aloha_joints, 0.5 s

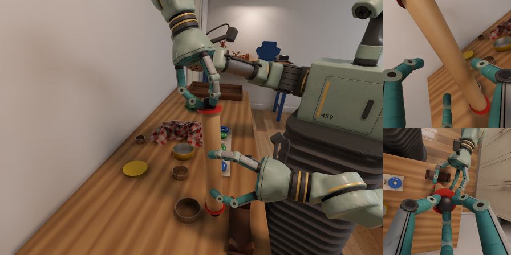R joints 106 43 -69 71 -116 137 161, 536 -245 359, 1 46 -89, 99 12 7, 21, tips 0 -21 147, 15 8 146, -15 8 146. L joints 66 15 -68 90 -92 28 -129, 555 -186 209, 19 -97 -14, -98 -18 -7, 95, tips 0 56 146, 48 -28 147, -48 -27 147. Torso joints 322. Base. Camera 897 -1 513, -69 -56 -46, -64 77 3
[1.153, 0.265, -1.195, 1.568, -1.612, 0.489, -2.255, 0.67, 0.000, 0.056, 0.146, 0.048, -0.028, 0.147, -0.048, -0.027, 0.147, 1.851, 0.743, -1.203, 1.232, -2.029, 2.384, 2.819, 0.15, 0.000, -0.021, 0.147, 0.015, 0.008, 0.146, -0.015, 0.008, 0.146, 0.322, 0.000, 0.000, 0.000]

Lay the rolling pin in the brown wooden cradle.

[1.168, 0.200, -1.212, 1.498, -1.624, 0.487, -2.248, 0.47, 0.000, 0.057, 0.147, 0.029, -0.017, 0.147, -0.029, -0.016, 0.146, 1.852, 0.743, -1.201, 1.232, -2.027, 2.385, 2.820, 0.04, 0.001, 0.001, 0.135, -0.002, -0.011, 0.132, -0.008, -0.001, 0.141, 0.322, 0.000, 0.000, 0.000]
